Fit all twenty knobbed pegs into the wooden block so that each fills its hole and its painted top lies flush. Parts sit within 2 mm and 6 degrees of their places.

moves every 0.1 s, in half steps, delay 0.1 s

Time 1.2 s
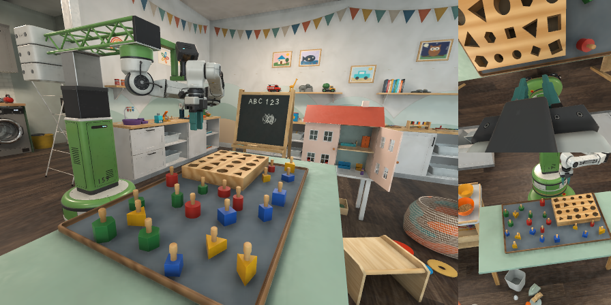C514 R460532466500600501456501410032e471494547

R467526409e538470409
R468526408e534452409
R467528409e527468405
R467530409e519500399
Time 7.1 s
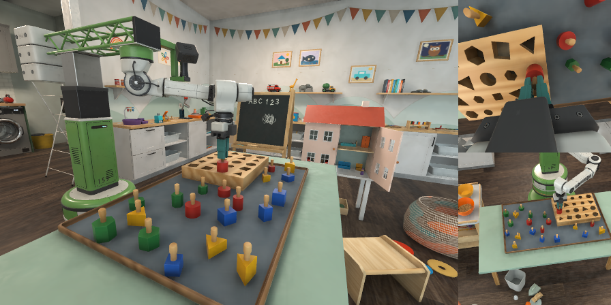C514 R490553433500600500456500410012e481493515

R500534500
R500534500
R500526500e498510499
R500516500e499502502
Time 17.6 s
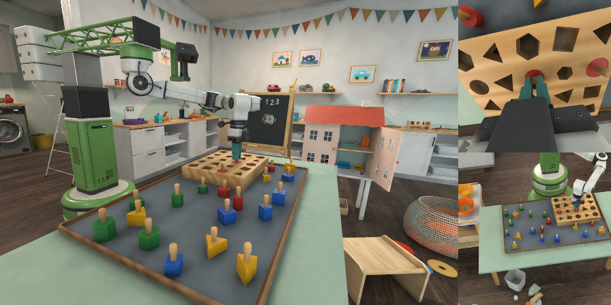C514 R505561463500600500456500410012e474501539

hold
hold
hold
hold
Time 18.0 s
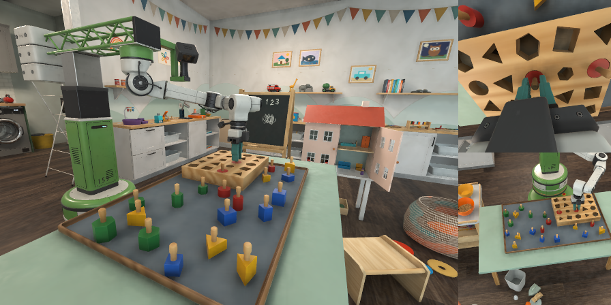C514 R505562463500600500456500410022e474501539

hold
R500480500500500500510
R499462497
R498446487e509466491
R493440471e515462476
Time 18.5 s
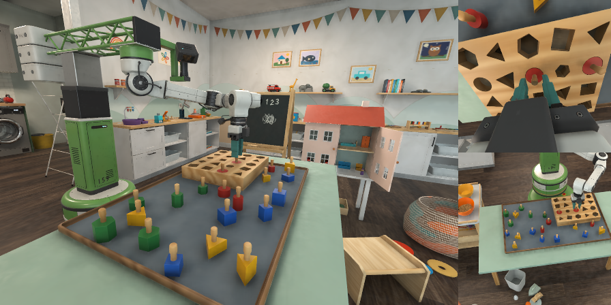C514 R505557462500600500456500410032e474499539

R488450446e520472454
R485470423e524484435
R482486413e523494424
R481494410e520496422
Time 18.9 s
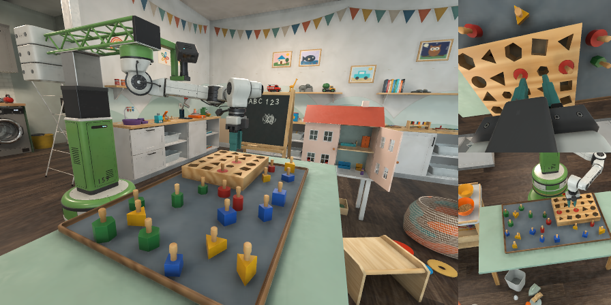C514 R502548449500600500456500410032e478493530

R481498410e515498422
R479500409e512496420
R479500409
R481500410
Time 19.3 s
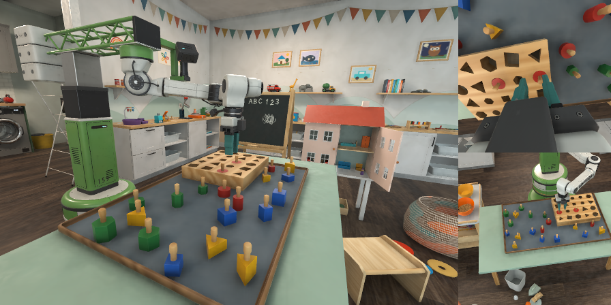C514 R497547430500600500456500410032e481493513

R482504413
R483508418
R486514433e494500435
R489516453
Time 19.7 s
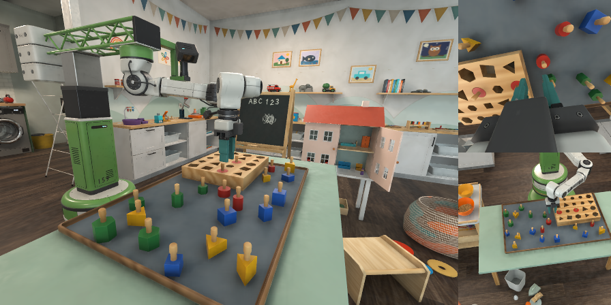C514 R494549411500600500456500410032e481493495

R496516475
R500512488
R499506497
hold
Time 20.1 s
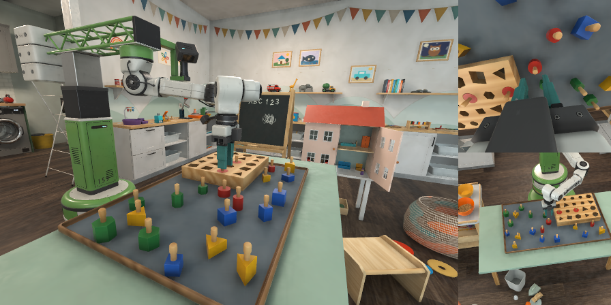C514 R493552406500600500456500410032e480494488

hold
R500500500
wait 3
R500516500
R498532499
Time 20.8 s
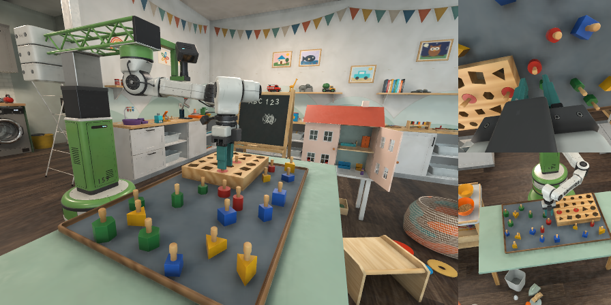C514 R493552406500600500456500410032e480494488

R498540499
R500540500
R500542500
R500538500500500500484
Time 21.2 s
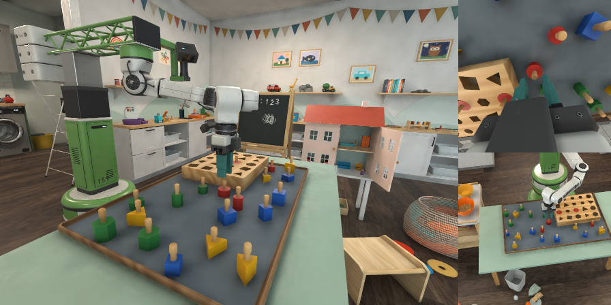C514 R492560406500600500456500410032e479499488

R500528500e498508499
R500518500
R500508500
hold
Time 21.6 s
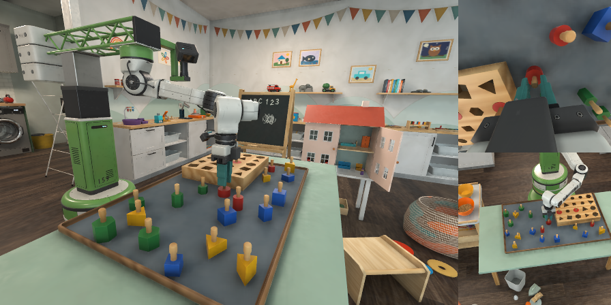C514 R492566406500600500456500410020e479502487

hold
R500498500500500500484
hold
hold
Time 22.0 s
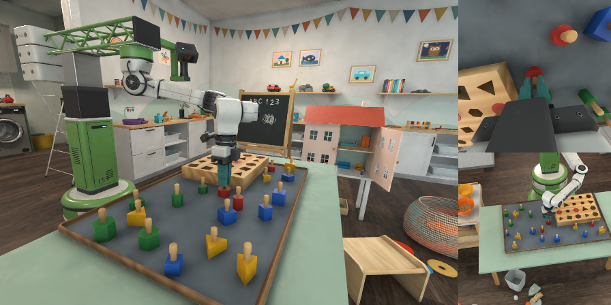C514 R492567406500600500456500410013e479502487

hold
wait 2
R499482502
R499462502
R500438500
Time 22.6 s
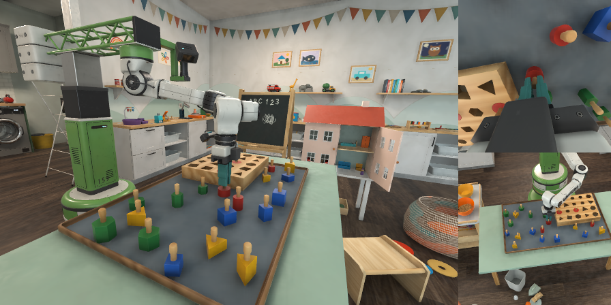C514 R492566406500600500456500410012e479501487

R501424503
R505418523e510452524
R513426548
R523446571
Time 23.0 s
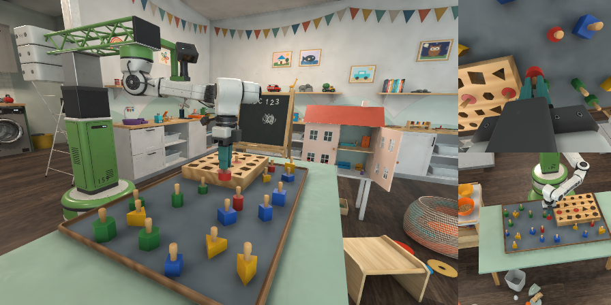C514 R493551408500600500456500410012e481494490

R527472588500500500500
R530490596
R529496598e496498591
R529500598e493496585
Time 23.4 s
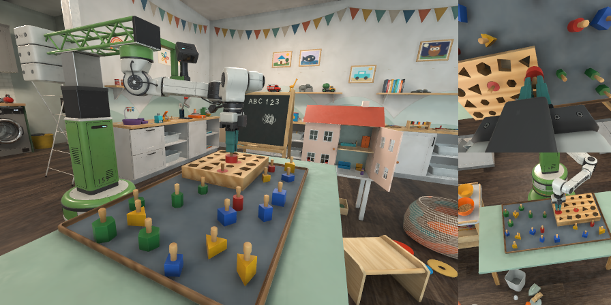C514 R499543426500600499456500410012e482491507

R529500598e487500586
R529500598e484502580
R529498598e480504578
R529500598e476512578
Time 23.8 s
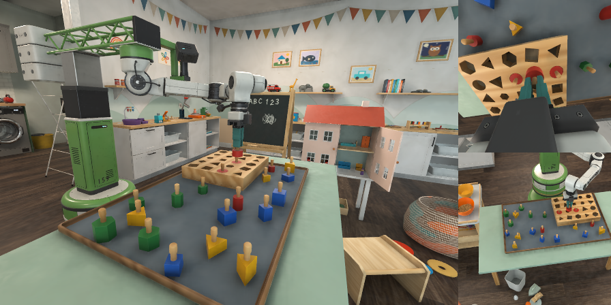C514 R505543447500600500456500410012e479491525

R529500598e473524570
R529498598
R529500598
R529504598
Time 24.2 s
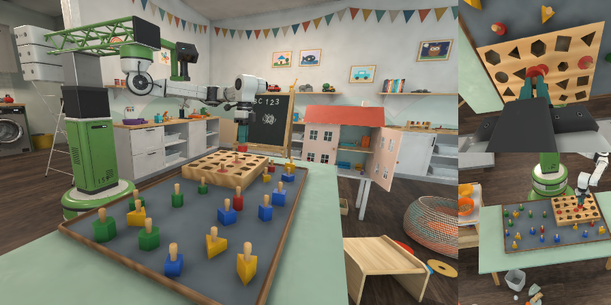C514 R512543468500600499456500410012e474494541

R528508595
R525520580e472500546
R519532561e479496534
R510536535e488504518
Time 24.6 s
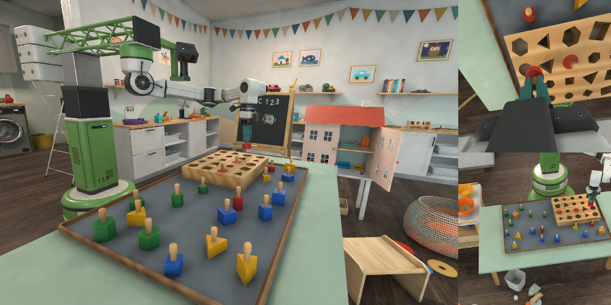C514 R518546488500600499456499410012e468495553

R503532515
R499522502
R500512500
hold
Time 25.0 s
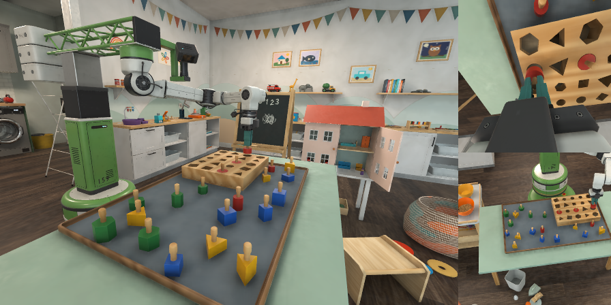C514 R519552492500600500456500410012e466497555

hold
hold
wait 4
R499502497
R499506497
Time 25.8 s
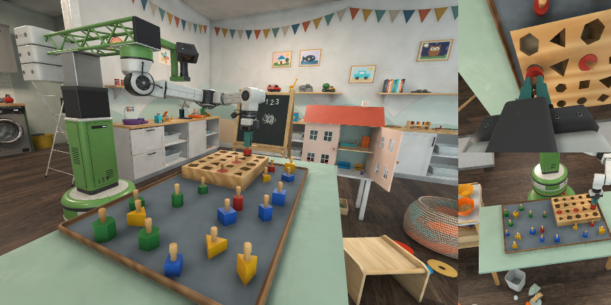C514 R519553492500600500456500410012e466497555

R500514500
R500518500
R500526500
R500530500
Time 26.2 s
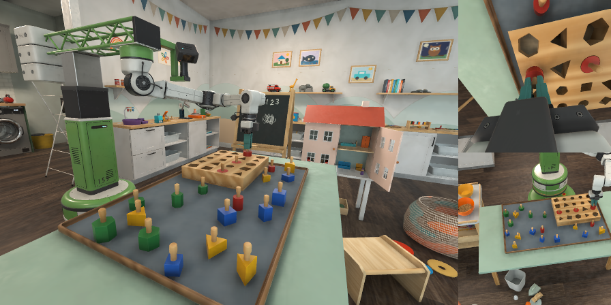C514 R519556492500600500456500410012e466499555

R500526500
R500516500
R500508500
hold
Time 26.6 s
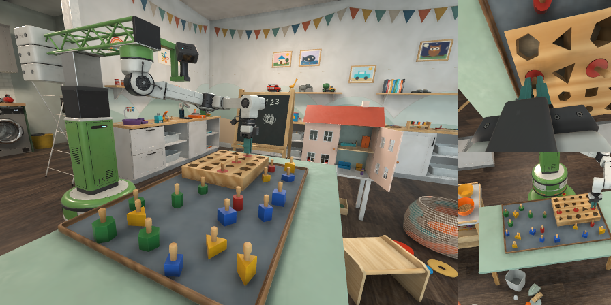C514 R519561492500600500456500410012e465502555

hold
R498502499500500500510
hold
hold
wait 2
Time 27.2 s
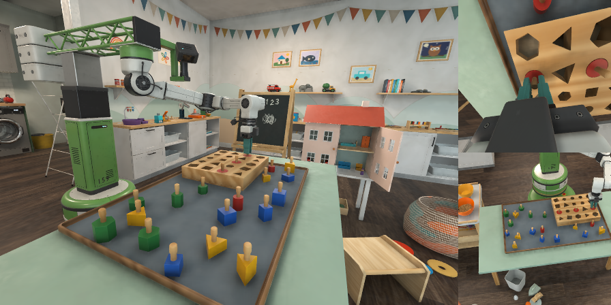C514 R519561492500600500456500410021e465503555

hold
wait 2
R500482500500500500510
R501462498e504476502
R503446486500504500500e514462492
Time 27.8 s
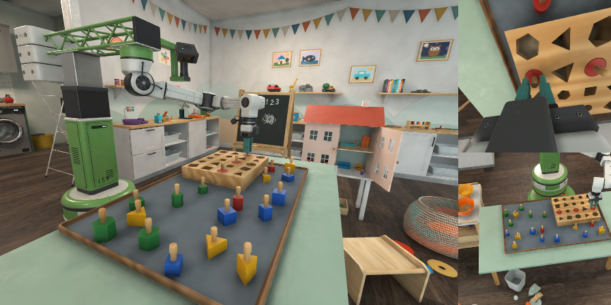C514 R519559492500600500456500410022e465502555

R508442468500508500500
R517454436500512500500
R522470409500516500500
R526486393500518500500
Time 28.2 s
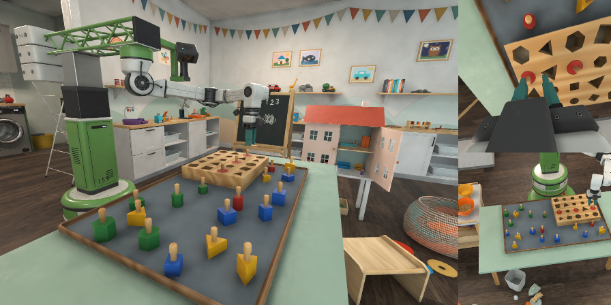C514 R522549482500600500450500414032e470495549

R527494392500518500500
R528500390500518500500e536490397
R527502392501520498500e530484395
R524504401501520498500
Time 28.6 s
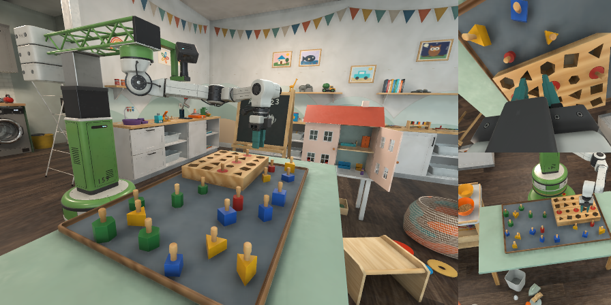C514 R528548459499600500438499421032e479493528

R522508414498518499500
R517512434498518499500
R511516454499518497500
R507514474501514498500
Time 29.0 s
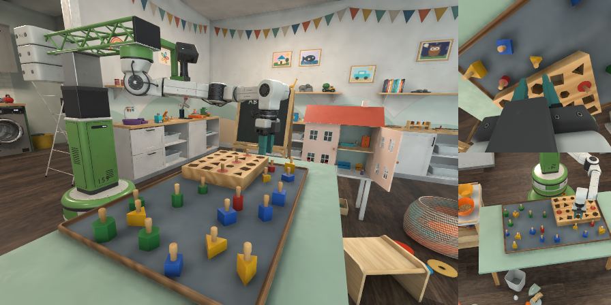C514 R532550442499600500428500431032e482492509

R504512489500510500500
R502506496500506500500
hold
hold
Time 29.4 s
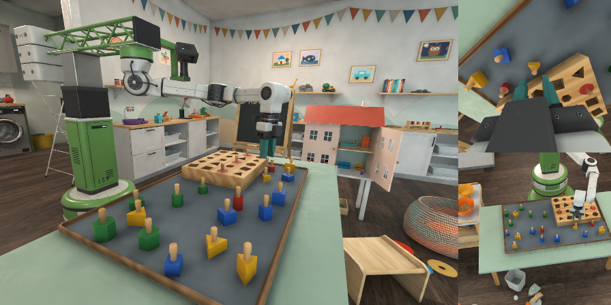C514 R532552439500600500423500436032e482493504

hold
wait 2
R499516502
R499532502
R500540500
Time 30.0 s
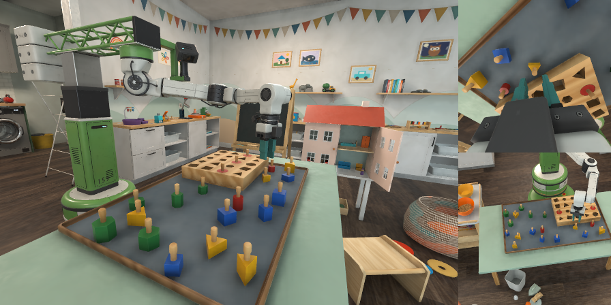C514 R532554439500600500423500436032e482494504

R498538499
R498538499
R500538500498500499484
R500528500
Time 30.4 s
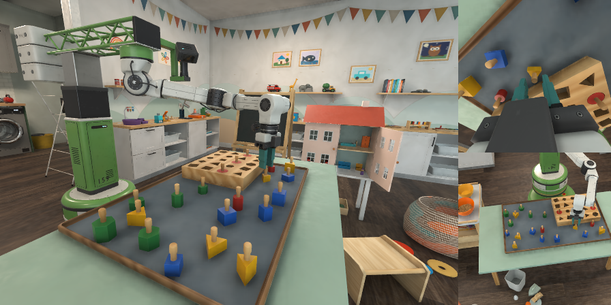C514 R532563439500600500423500436032e481499504

R499518502e500504500
R500508500
R500502500
hold
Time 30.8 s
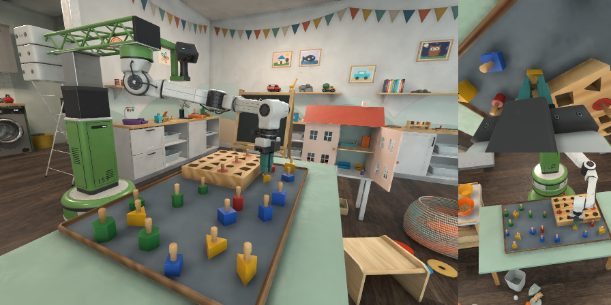C514 R532566439500600500423500436016e481500504

R500500500500500500484
hold
hold
hold
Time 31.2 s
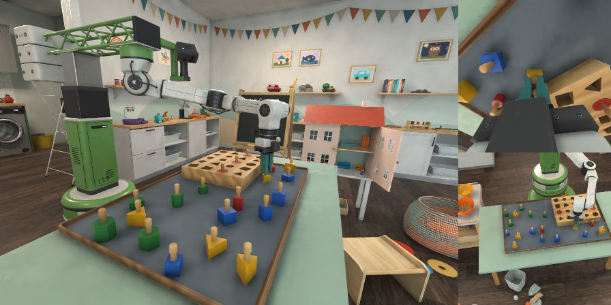C514 R532567439500600500423500436012e481501504

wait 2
R498482499
R498462499
R500448500
R499442502502498501500
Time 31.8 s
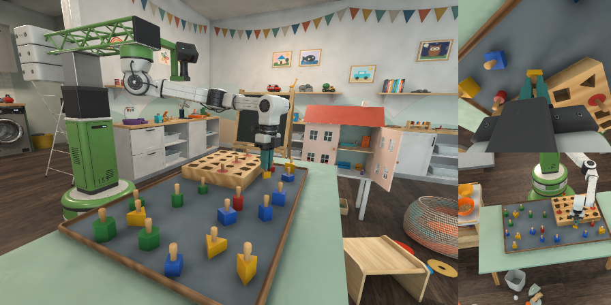C514 R532561439500600499423500436012e481499504

R497438501500484500500
R491440495500470500500
R479448489500464500500e504472502
R465456481500462500500e503476504
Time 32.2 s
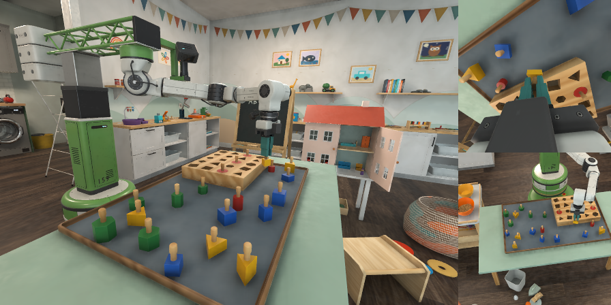C514 R531549439500600500434500425012e482493505

R455468478500462500500e502488505
R450482475500462500500e501498503
R446490473499462502500e500502500
R445496472499462502500e499502502
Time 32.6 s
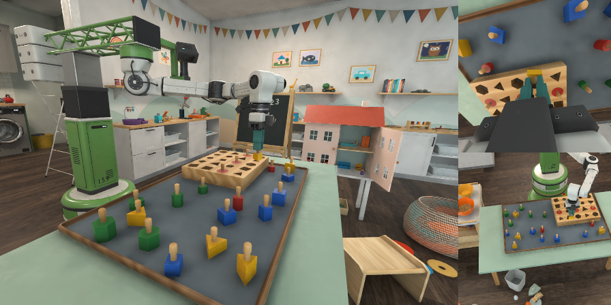C514 R521543434501600500458500409012e482490506

R444506474500462500500
R446510473500462500500
R452520476499462502500
R459532480499466502500
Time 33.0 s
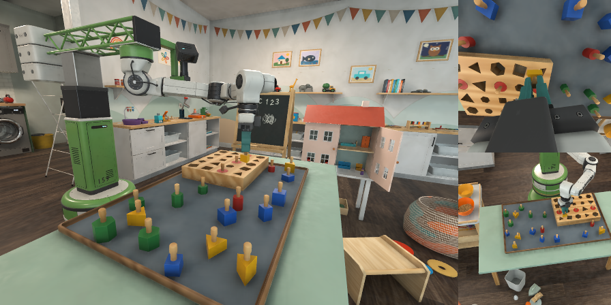C514 R509544428501600500485500401012e482491506

R475534487500478500500
R489530494
R498522499
R499514502
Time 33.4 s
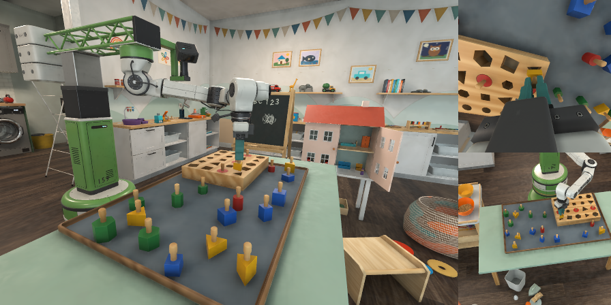C514 R505551426500600500498500400012e481496505

hold
R500500500
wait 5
R500502500
R502506501
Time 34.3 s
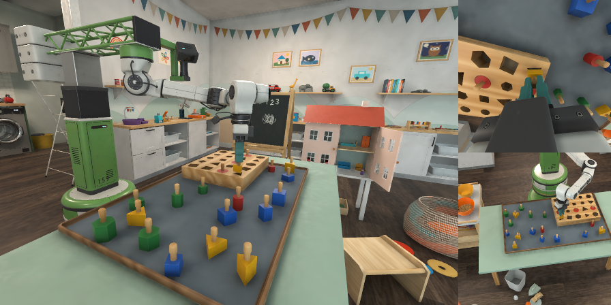C514 R505553426500600500498500400012e481498505

R500514500
R500520500
R499528502e499510497
R499532502e499510497
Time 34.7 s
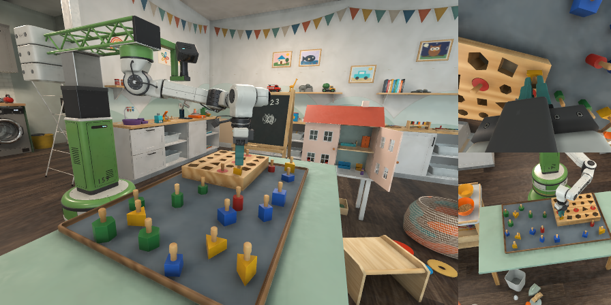C514 R505556426500600500498500400012e481499505

R500528500
R500518500
R500508500
hold
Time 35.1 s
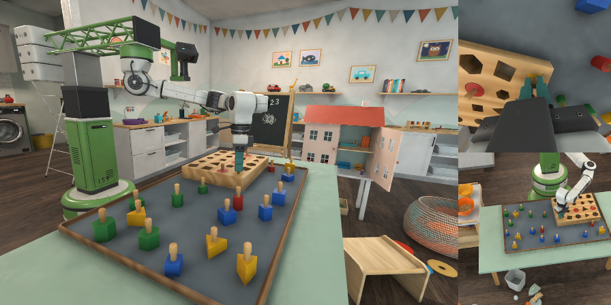C514 R505561426500600500498500400012e480501505

hold
R500502500500500500510
hold
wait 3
R500500500
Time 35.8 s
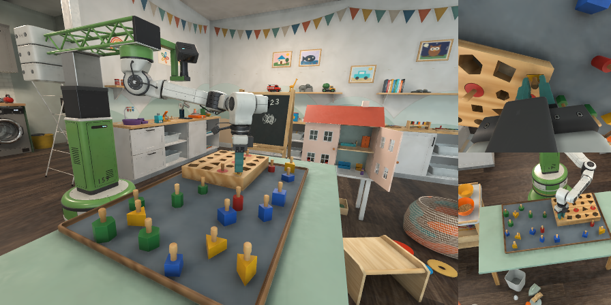C514 R505562426500600500498500400022e480502505

hold
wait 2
R500480500500500500510
R499462497
R498446487500506500500
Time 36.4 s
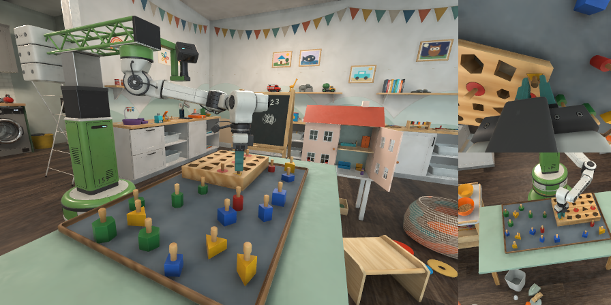C514 R505559426500600500498500400022e481501505

R493442471500512500500
R489450444500518500500
R487470420500524500500e499470422
R484486407500528500500
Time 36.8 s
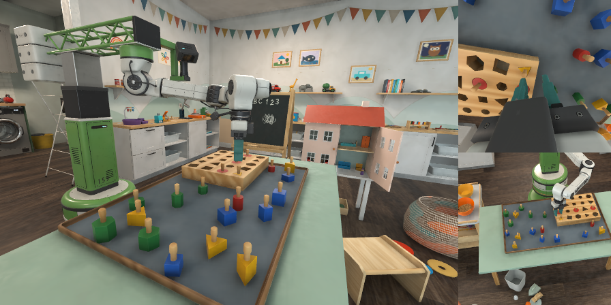C514 R503548417500600500487500401032e481495499

R484494407500528500500
R483500406500528500500
R483500406500528500500
R484498407500526500500
